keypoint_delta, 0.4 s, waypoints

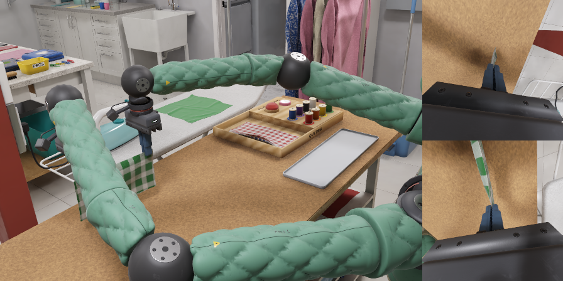R -215 540 1114, 0 100 0, -70 0 72, 2. L -368 540 967, 0 100 0, -70 0 72, 2. Base. Camera 706, -2 42 91, 100 5 0

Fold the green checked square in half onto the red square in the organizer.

R552497532500499495500499507 L532498556500500506501500495 B500500500
